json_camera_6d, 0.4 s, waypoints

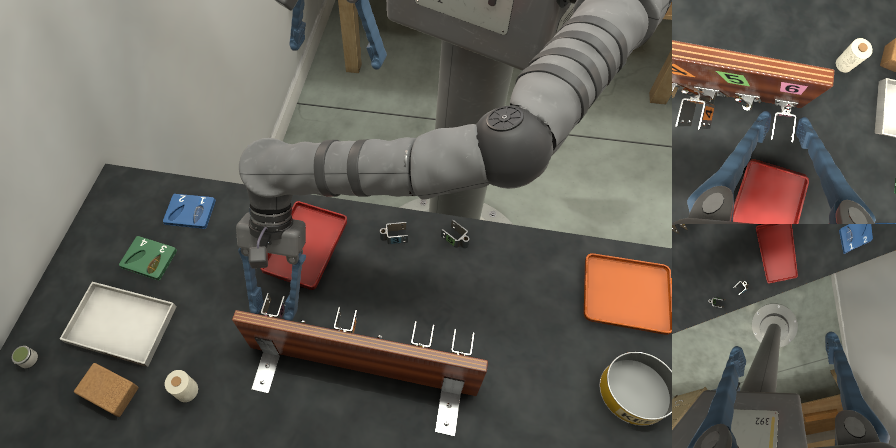R 2 -273 880, 10 53 85, -91 -29 29, 124. L -104 138 941, -3 87 49, -97 -16 21, 42. Camera 1762, -10 -53 -85
{"right": {"position": [0.002, -0.273, 0.880], "rotation": [-0.400, 0.799, -0.449, -0.911, -0.293, 0.290], "gripper": 0.124}, "left": {"position": [-0.104, 0.138, 0.941], "rotation": [-0.260, 0.467, -0.845, -0.965, -0.155, 0.211], "gripper": 0.042}}

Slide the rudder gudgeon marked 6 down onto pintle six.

{"right": {"position": [0.002, -0.273, 0.880], "rotation": [-0.399, 0.799, -0.450, -0.911, -0.293, 0.289], "gripper": 0.124}, "left": {"position": [-0.104, 0.132, 0.936], "rotation": [-0.261, 0.467, -0.845, -0.965, -0.157, 0.211], "gripper": 0.046}}
